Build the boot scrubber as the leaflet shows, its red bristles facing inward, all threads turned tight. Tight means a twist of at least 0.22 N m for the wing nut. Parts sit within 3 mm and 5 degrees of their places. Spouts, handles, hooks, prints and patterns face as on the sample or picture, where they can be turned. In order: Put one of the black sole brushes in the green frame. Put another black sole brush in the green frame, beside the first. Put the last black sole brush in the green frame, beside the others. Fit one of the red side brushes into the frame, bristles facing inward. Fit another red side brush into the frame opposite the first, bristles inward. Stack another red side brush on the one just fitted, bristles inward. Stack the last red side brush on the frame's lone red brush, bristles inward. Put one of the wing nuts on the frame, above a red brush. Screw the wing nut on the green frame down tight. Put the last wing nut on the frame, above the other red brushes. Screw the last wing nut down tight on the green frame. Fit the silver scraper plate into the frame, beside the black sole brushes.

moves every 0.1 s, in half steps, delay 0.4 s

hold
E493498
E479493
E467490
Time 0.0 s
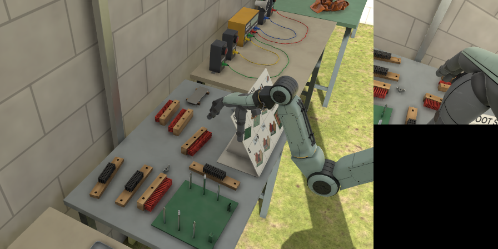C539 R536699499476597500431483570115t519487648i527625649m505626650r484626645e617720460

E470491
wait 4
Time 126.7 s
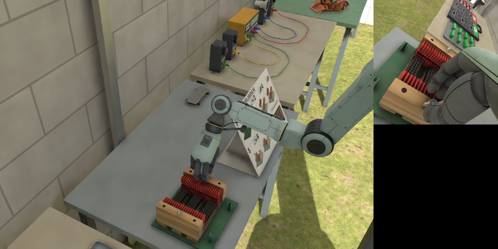C539 R521745486500600500446500416027t520533649i531579650m509579650r487548580e610692476

Rt500504499i500497499m499498499r500501499
Rt500501500i500499500m500499500r500501500
Rt500503500i500498500m500499500
Rt501506499i499497500m500497500r500500497
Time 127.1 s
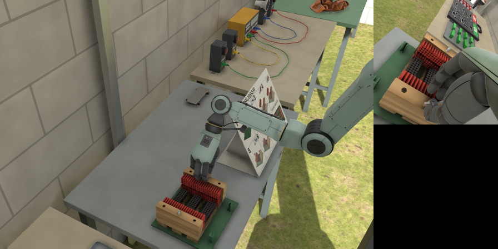C539 R521745486500600500446500416017t520538648i531574649m508575649r487549579e610692476

Rt500499500i500501500m500501500r500499500
Rr500499501
Rt500497501m500502501
R500500500500512500500t500497500i500502500
R500500500500528500500t500498500m500501500
R499500498500536500500t500499500
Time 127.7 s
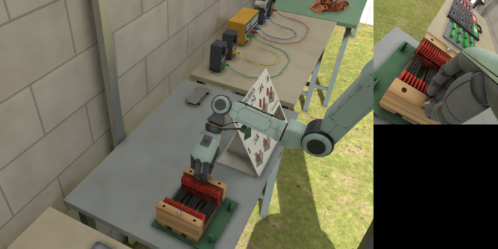C539 R521745487500600500446500416017t520538648i530574650m508575649r487548579e610692476

R499500498500536500500
R499500498500536500500
R499500498500538500500t501501500
R498500501501538502500t502502500
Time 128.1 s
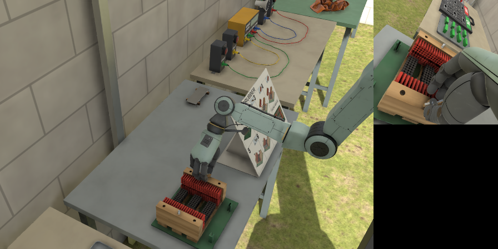C539 R521745486500600500432500426022t519536648i531576650m508577650r486548580e614693474

R498500501501538502500m499497499
R498500501500538500500t504503500
R498500501502540499500t505504500m499496499
R498500501503540501500m499495499
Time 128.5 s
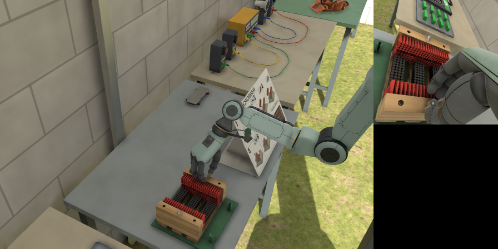C539 R521745486500600500415500448024t517534649i530576650m509578650r486548580e622695470

R498500501501538502500t506504499
R498500501500538500500t507505499m498494498
R499502503500540500500t508505499
R497502503500540500500t508506499m498493498
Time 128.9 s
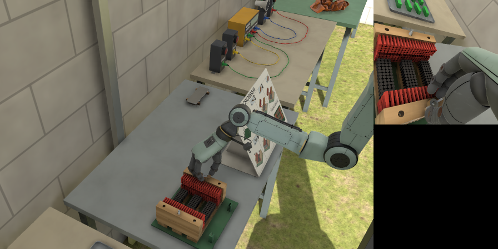C539 R521745486500600500403500475024t516534649i530576650m509579651r486548580e628697466

R499500503502540499500t509506499
R499500503503538501500t508507499m499493498
R499500503501536502500
R501500502500534500500t509508498m499493497
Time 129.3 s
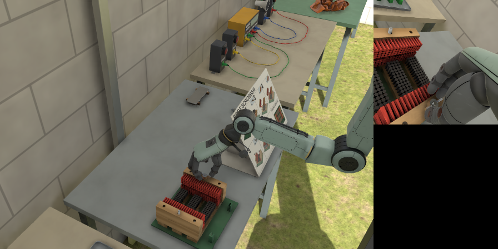C539 R520745486500600499400500504024t517534649i530576650m508578650r486548580e632697464

R500502504500532500500
R500502504500528500500t512509498m498491496
R501500502501526497500t512510498
R502500504501526497500t512509499
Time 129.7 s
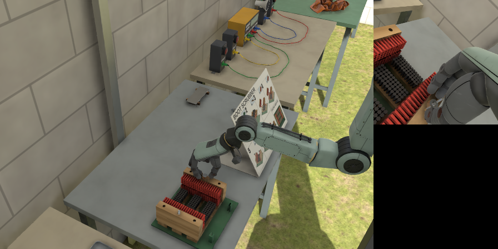C539 R520745486500600500404500530025t516533649i530576650m509579651r486548580e633697462

R502500504500522500500t506509499i500498500m499494498r500500499
R502500504500520500500t505514497i500496499m499492497r500500497
R502500504500520500500t506518496i499494499m499491497r500500496
R503502505501520497500t507515497m498491497
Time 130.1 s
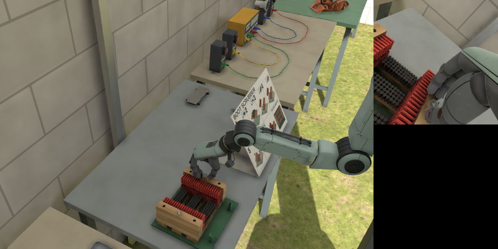C539 R519745486500600500411500546026t515533649i530576650m509579651r486548580e633697462

R503500505501518497500t508512498i500499500m498492498r500500496
R503500505499516498500t509510499i500502501m498493498
R503502507499516498500t509508500i501503501m498494498r500500497
R503502507501516497500t510507500r500501497
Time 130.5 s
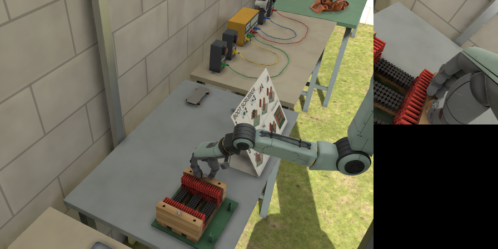C539 R519745485499600500418500557022t511534648i530571649m510580651r486548576e632697462

R505502506501516497500t510507499i500502500m497495498r500502498
R505502506499514498500i500502500r500501500
R505502506499514498500t511506500r500500502
R505502506501514497500r500500503
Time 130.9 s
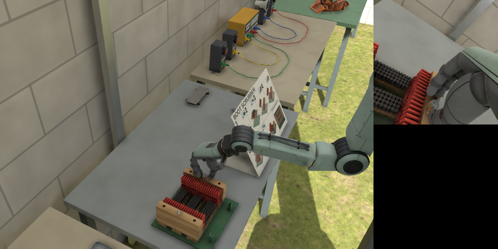C539 R519745485500600500423500564025t508532649i530573650m511580651r486548572e630697462

R505502506501514497500r500500503
R506502508499512498500t512506500r500500503
R506502508499510498500
Rm497496499r500499502
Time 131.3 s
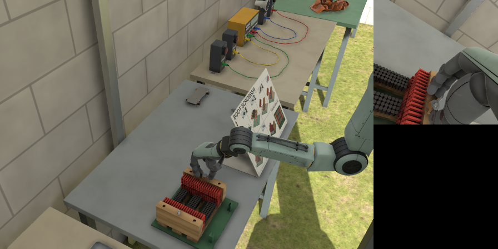C539 R518745485499600500427500569027t507532648i530575650m511580651r487549573e629697462

Ri500501500
hold
Rr500500501
Rm497495498
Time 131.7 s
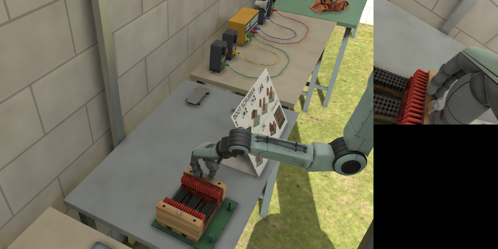C539 R518745485499600500430500571027t507532648i530575650m511580651r487548577e629697462

Rt512508500i500499500r500500499
Rm497494498r500501498
Rt513509500i500498500r500501497
R501500502500500500500t513508500i500499500
Rr500500498
hold
R502500504
hold
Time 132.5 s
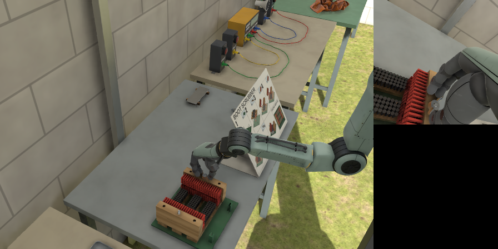C539 R518745485499600500430500571026t507532648i530574650m511580651r486549575e629697462

R500500500500500500500
hold
hold
hold
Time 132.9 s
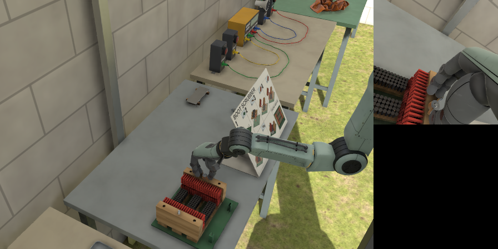C539 R518745485499600500429499570026t507532648i530574650m510580651r486549573e629697462

R500500500500500500500
hold
hold
hold
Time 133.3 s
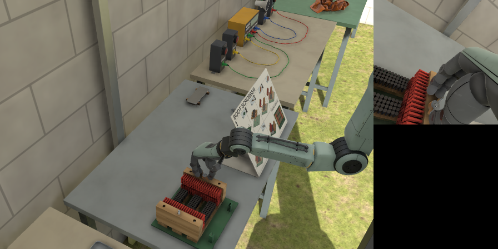C539 R518745485499600500427499569026t507532648i530574650m510580651r486549573e629697462

R503500503501500497500
R507502506501486497500t512505500i500503500m499497499r500500502
R507502506501476497500t511500500i500507500m499501499r500499504
R507500506502474499500t510497500i500509500m499504499r500499506
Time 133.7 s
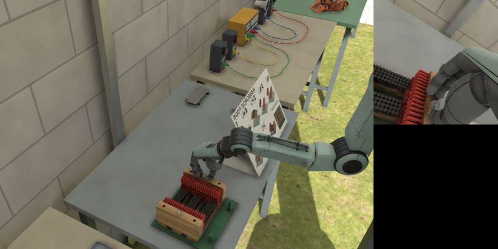C539 R518745485498600499426499568026t507532648i530574650m510580651r486549573e630697462

R504500505500478500500t508496500m499504499
R503498503500486500500t507496500m498504499
R502484499500494500500t505497500
R503466503497500499500t504497500i500501500m499501499
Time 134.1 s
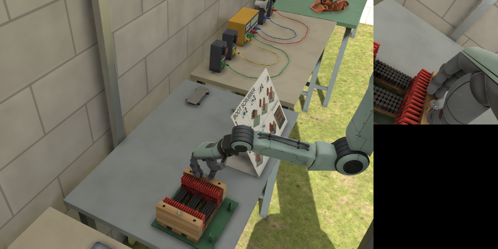C539 R519745486500600500418500557028t513532648i530579650m510580650r487549576e632697462

R514444525489516501500t500498500i500502500m500501500
R524428553479534503500t498499500
R521432578473546508500
R508446593470552512500m500500501
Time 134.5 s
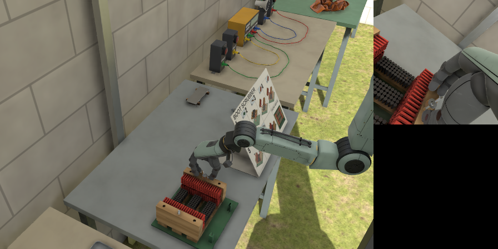C539 R520743486500600500413500549038t521528648i530584650m508585649r487548580e632697462

R485466591474554516500m500499500
R461480582480556518500m500499500
R449488570483554521500
R448488559488548521500
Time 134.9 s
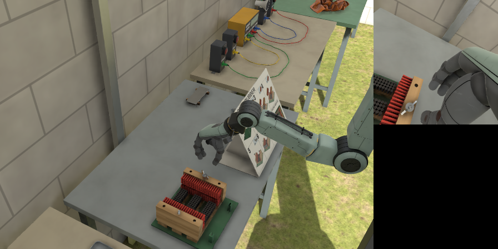C539 R523729499493598484429506570041t520526648i530585650m508586650r487548580e629697465

R463486544494536516500
R481486526498524510500
R493492510
R497496503501502502500
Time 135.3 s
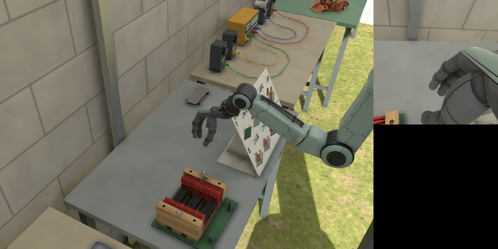C539 R514724515470592476461511591040t520526648i530585650m508586650r487548580e621695470

hold
R500500500
hold
B505500500
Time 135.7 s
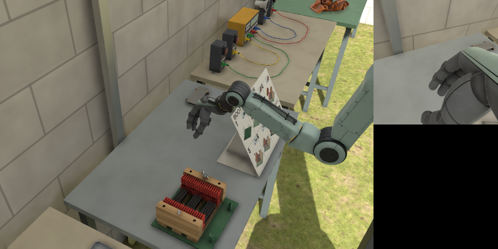C539 R510721521461590479474511596040t520526648i530585650m508586650r487548580e619695471

B515500500
B526500500
B535500500
B543500500
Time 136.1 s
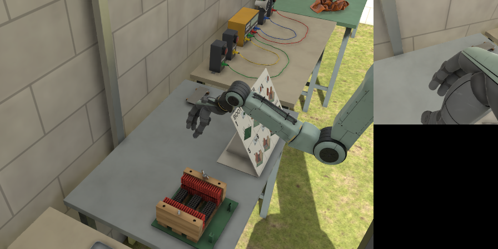C539 R509721521461589479474511596040t520526648i530585650m508586650r487548580e618695471

B549500500
B554500500
B557500500
B558500500
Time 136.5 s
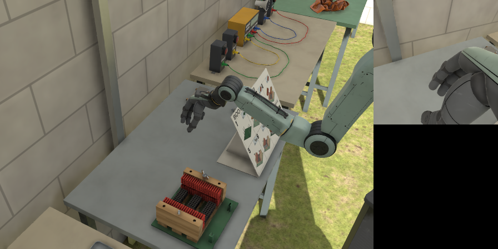C539 R501721533461589479474511596040t520526648i530585650m508586650r487548580e610695483

B556500500
B553500499
B548500499
B541500500
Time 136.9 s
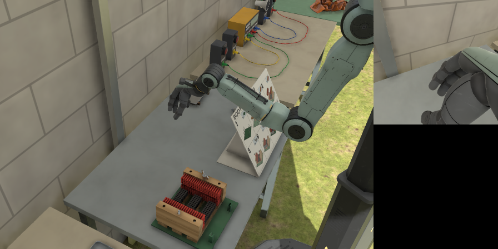C539 R486721554461589479474511596040t520526648i530585650m508586650r487548580e595695504

B532500500
B522500500
B512500500
hold
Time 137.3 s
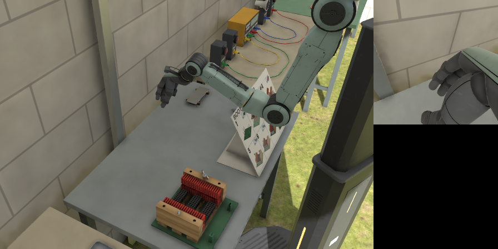C539 R474721572461589479474511596040t520526648i530585650m508586650r487548580e583695522

hold
hold
hold
hold
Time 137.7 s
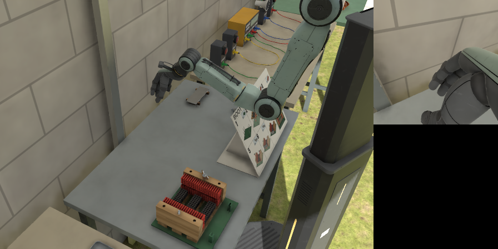C539 R470721577461589479474511596040t520526648i530585650m508586650r487548580e579695527

hold
hold
hold
R511502504500506500500
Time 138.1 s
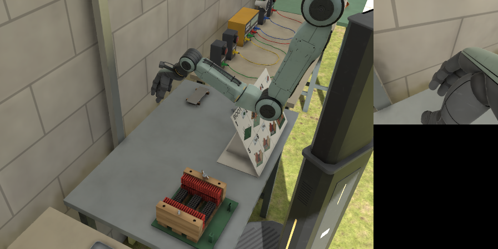C539 R470721577461589479474511596040t520526648i530585650m508586650r487548580e580695527

R519504513501516497500
R535508528500530496500
R549512543499542494500
R559516561498550492500
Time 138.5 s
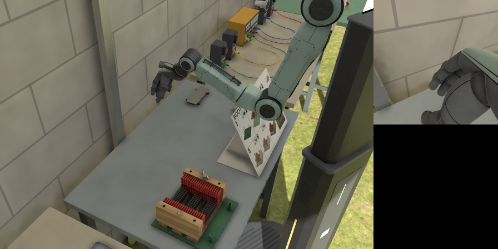C539 R471721577460589480476511596040t520526648i530585650m508586650r487548580e580695526

R562516572496556491500
R564518581494558492500
R567520586495558494500
R569520587495560494500
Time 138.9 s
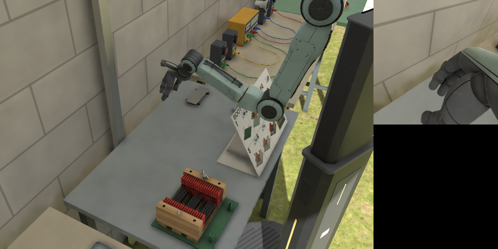C539 R481724587460591491505512599040t520526648i530585650m508585650r487548580e581695526

R572524583493560494500
R576526577493558494500
R580530573492558493500
R583534565494558492500
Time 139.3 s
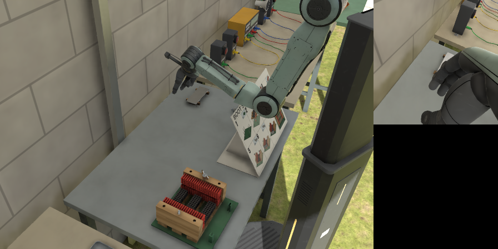C539 R496728606463593504548516586040t520526648i530585650m508585650r487548580e577694531

R588538556494558492500
R591544544491558491500
R593546534490558489500
R596548521490558489500
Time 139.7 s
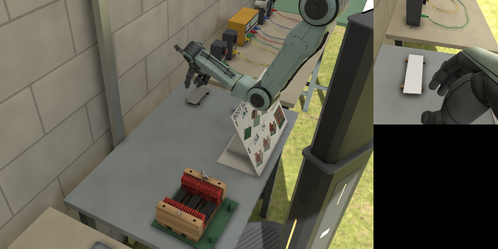C539 R514735622470594514581518556040t520526648i530585650m508585650r487548580e574691540

R597550510489558490500
R592550499486556489500
R589550492484554490500
R580548487483554492500
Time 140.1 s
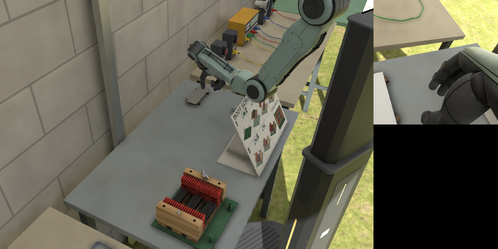C539 R536745630484597517598514514040t520526648i530585650m508585650r487548580e573688548

R569544483483554492500
R551534485487548495500
R534526488488542499500
R518516492491534500500
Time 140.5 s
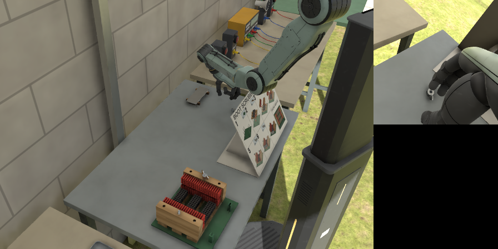C539 R556757628496599510595506470040t520526648i530585650m508585650r487548580e574685557

R507512497494524501500
R502512499496512502500
R500512500
hold
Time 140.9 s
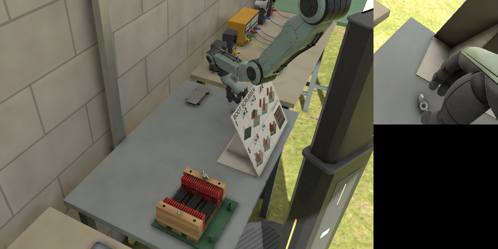C539 R564763625500600502580501440040t520526648i530585650m508585650r487548580e575681567

hold
hold
hold
R498508501
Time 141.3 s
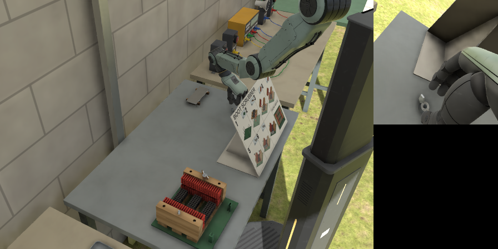C539 R565765625500600500577500436040t520526648i530585650m508585650r487548580e574679569

R498518501500498500500t500501500i500499500m500498500
R498524501t500504500i500496500m500495500
R500528500500498500500
R500526500t499504500i500496500m500495500
R500518500t499504500i500496500m500495500
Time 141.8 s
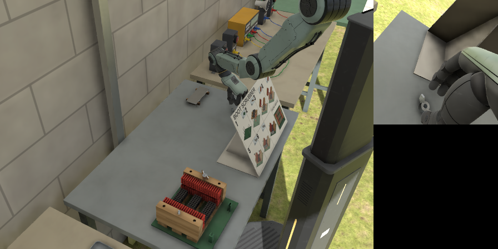C539 R564767625500600500577500436040t520526648i530585650m508585650r487548580e574678570

R499510498i500496500m500495500
Rt500504500i500496500m500495500
Rt500504500i500496500m500495500
Rt500504500i500496500m500495500
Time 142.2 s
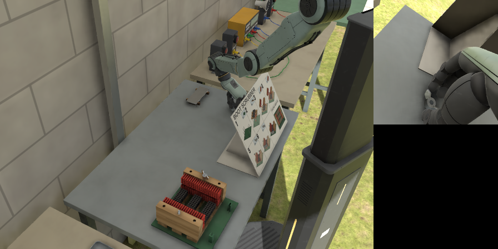C539 R564772625500600500578500437031t520530648i530581650m508580650r487548580e572675574

Rt500505500i500495500m500495500
R502502499499500498500t500505500i500495500m500495500
Rt500505500i500495500m500495500
Rt500506500i500495500m500495500
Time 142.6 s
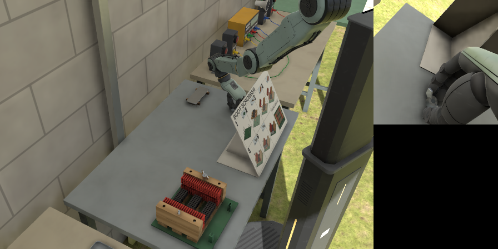C539 R564773625500600500578501437022t519534649i531577650m508573650r487548580e572675574

Rt500507500i500495500m500495500
Rt500502500i500495500m500499500
Rt501505499i500499500m500499499
Rt501510497i499498499m500497498r500500499
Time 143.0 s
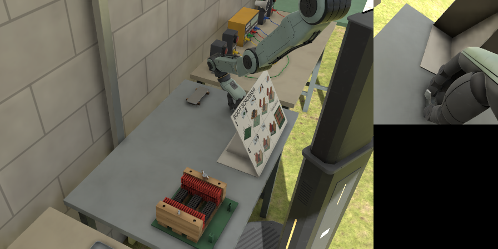C539 R564773626500600501578500437014t519536649i531571650m508568650r487548580e572675574

Rt502515496i499496498m500494497r500500496
R501502497t502517495i499494497m500493497
R501498497r500500496
Ri499493498m499493497r500500497
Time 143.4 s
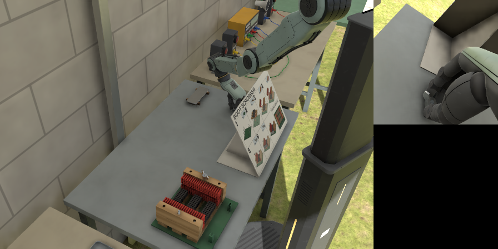C539 R564773626500600501578500437011t519537650i531568651m508566650r487548580e572675574

Rr500500497
Rr500501497
Rr500501497
hold
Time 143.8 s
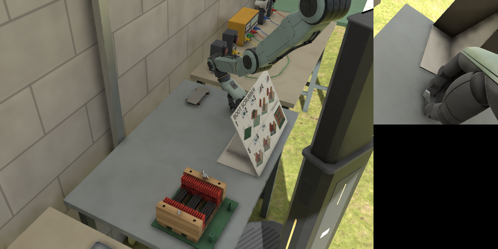C539 R564773625500600500578500437008t519540649i531569650m509566650r487548575e572675574

Ri498492497r500501497
R500498500
R500492500
R499480503500496500500r500501498
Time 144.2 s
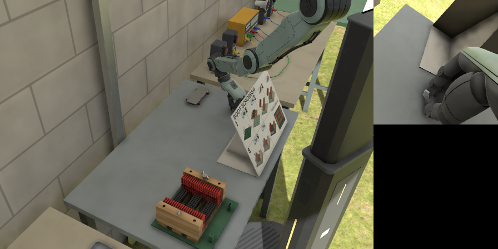C539 R564773625500600500578500437008t519540649i531568650m508565650r487549571e572675574

R488460517500482500500
R472442531502466499500
R457434535503452501500
R449432533503444501500
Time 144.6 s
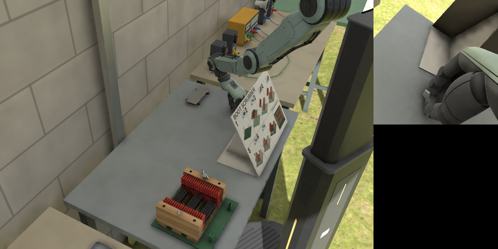C539 R564771625500600500578500437008t519540649i531568650m508565650r486550569e572676572

R445434524505440502500
R443436511508438503500
R444440498509440505500
R443444487507440506500
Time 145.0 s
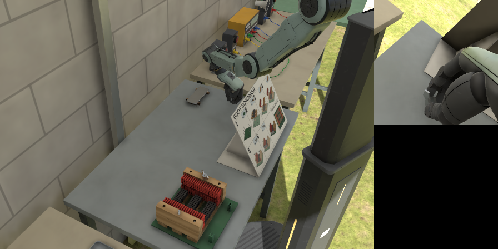C539 R557758632499600501593501462008t519540649i531568650m508565650r486551567e570679567

R443448476507438506500
R443450467505438506500
R446454459504440509500
R449456451504440509500
